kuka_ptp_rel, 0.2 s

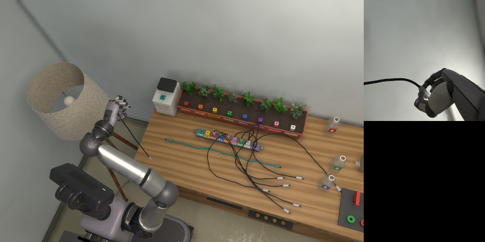R joints 158 27 95 87 75 94 -139, 400 -44 1542, 67 -28 -68, 74 18 65, 3, tips 15 28 90, 15 48 91, 6 38 53, -8 37 47. Torso joints 820. Base. Camera 11 -541 2460, 37 28 -89, 34 -93 -15

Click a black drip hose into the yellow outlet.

GRIP(0.4)
